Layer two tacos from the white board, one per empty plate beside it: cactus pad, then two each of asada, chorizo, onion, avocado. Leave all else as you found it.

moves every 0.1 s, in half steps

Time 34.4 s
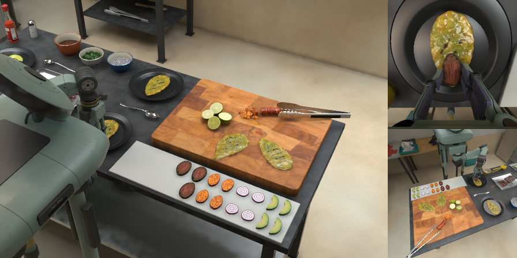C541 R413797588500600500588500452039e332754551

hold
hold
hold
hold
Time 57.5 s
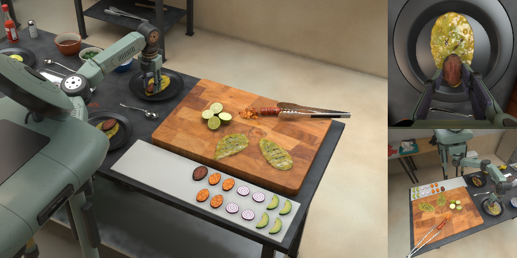C541 R459797663500600500588500452041e400756598

hold
hold
hold
R498490499
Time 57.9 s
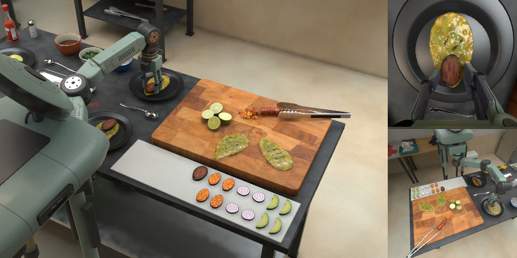C541 R459797663500600500588500452051e400756598

R500472500
R501446496
R505420488
R511408470
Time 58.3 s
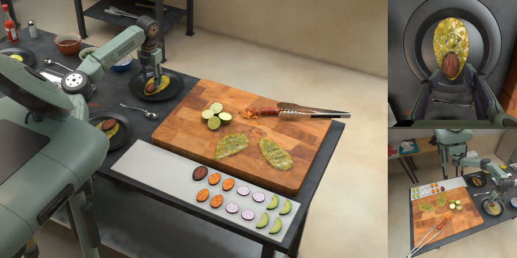C541 R459787662500600500588500452051e402751597

R520416444
R528438422
R532462404
R536482395
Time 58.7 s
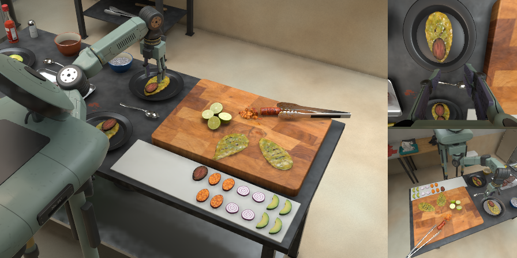C541 R465773647500600501588500452051e399743594

R537494391
R537498391
R536502393
R538502394e496498499
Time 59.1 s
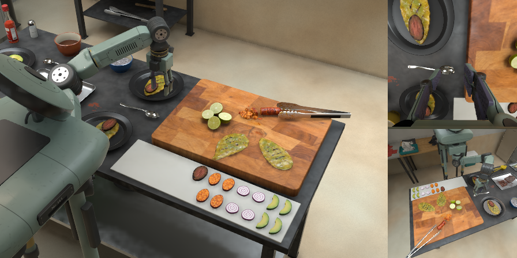C541 R472772625500600501588501452051e393741592

R539502390
R539502392
R539500392
R539500392
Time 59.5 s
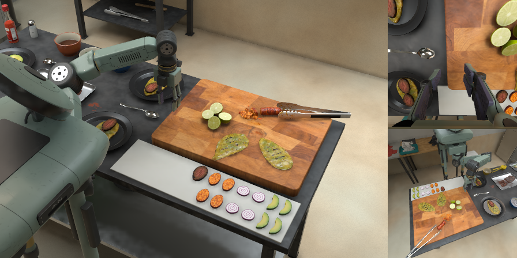C541 R479773605500600501588501452051e395739591

R537500391
R539502390498502499500
R536502393
R539504390e551496501
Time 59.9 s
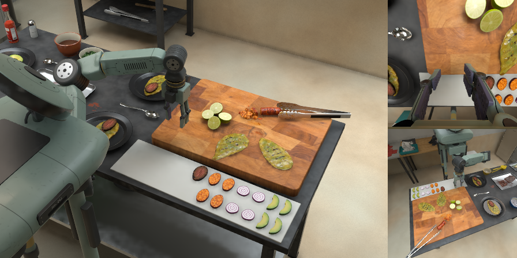C541 R488773579500600501587501451051e401734590

R539504392e563510508
R539512392e566506505
R538518394e571506501
R536526393e578516502
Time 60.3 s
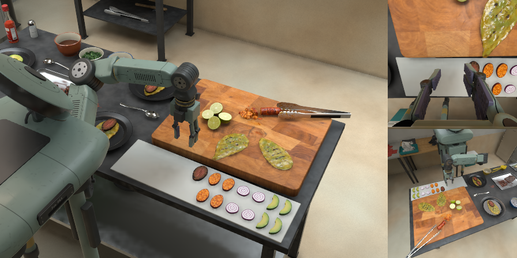C541 R496775557500600501587501451051e415735591

R534532401e575512497
R531536412e569508492
R524530429e562520497
R515522453e547528502
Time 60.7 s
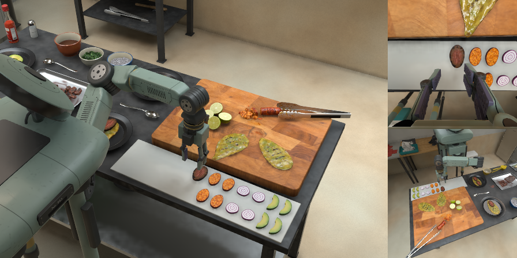C541 R502781540500600501587501451051e430737590

R508510478
hold
hold
hold
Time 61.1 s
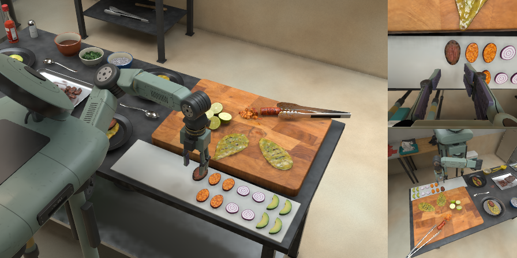C541 R503783536500600500587500451051e433739590

R499514502500502500500
R496528502500504500500
R493544502500506500500
R495550503500506500500
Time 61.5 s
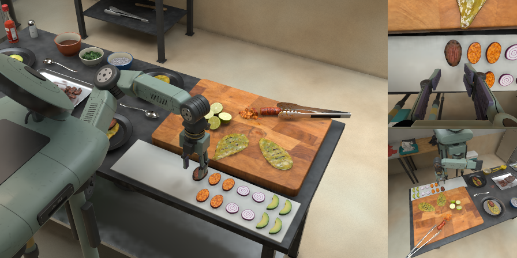C541 R503787536500600500586500450051e433742591

R499554507500506500500
R507548514498506499500
R515532523498506499500
R522512531500504500500
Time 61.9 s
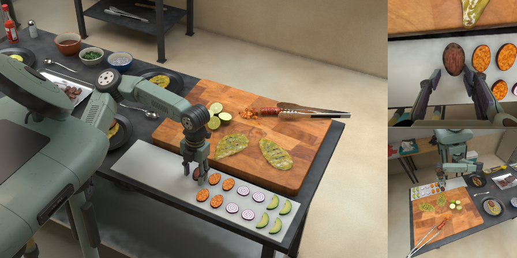C541 R504798539500600500584500445051e432747593

R520502529500504500500
R514500521e503512503
R507502511
R503504503
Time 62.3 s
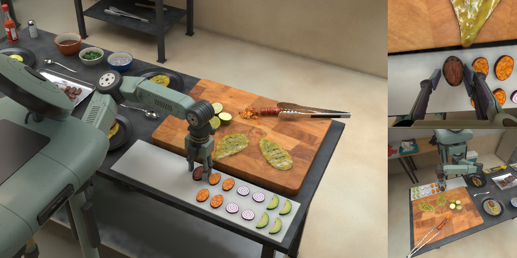C541 R507798543500600500583500444051e433749594

hold
R500502500
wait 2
R500502500500500500489
hold
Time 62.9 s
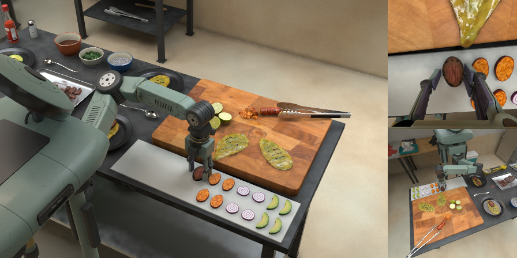C541 R507798543500600500583500444051e433749594

hold
hold
hold
hold
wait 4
